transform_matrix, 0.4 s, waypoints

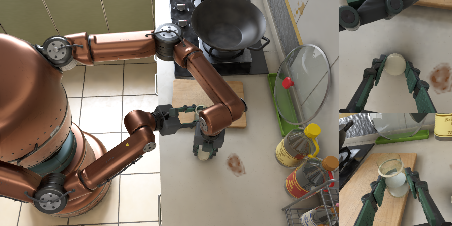R 565 473 82, 39 83 -41, 91 -42 0, 45. L 663 385 30, -1 -1 -100, 85 53 -1, 43. Camera 844 -4 1071, -33 36 -87, 74 67 0
right matrix: 0.169 0.907 0.386 0.565 0.371 -0.422 0.827 0.473 0.913 0.003 -0.408 0.082; gripper: 0.045
left matrix: -0.529 0.849 -0.006 0.663 0.849 0.529 -0.006 0.385 -0.002 -0.008 -1.000 0.030; gripper: 0.043

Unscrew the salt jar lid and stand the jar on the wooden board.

right matrix: 0.167 0.906 0.389 0.565 0.373 -0.423 0.826 0.474 0.913 0.008 -0.409 0.082; gripper: 0.036
left matrix: -0.522 0.853 -0.006 0.662 0.853 0.522 -0.003 0.386 0.000 -0.007 -1.000 0.025; gripper: 0.034
